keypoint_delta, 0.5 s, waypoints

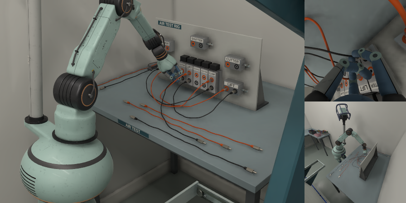R 93 712 1741, 45 88 16, 59 -43 69, 16, tips 0 28 100, 8 -6 140, -8 -6 140. Base. Camera 778, -2 43 90, 100 4 0

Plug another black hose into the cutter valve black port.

R515500513506496508496502497t500500499i490503496m510503496 B500500500
